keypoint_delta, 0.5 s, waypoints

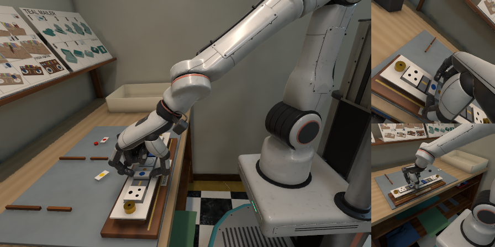R -139 366 422, -3 100 0, -100 -3 6, 28, tips 24 33 154, 24 101 156, 9 63 96, -14 59 85, -31 58 77. Base. Camera 429, -3 45 89, 100 6 0

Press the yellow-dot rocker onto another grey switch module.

R488475505504501503495501495t500499500i500500500m500499509r500500506l501498507 B500499500
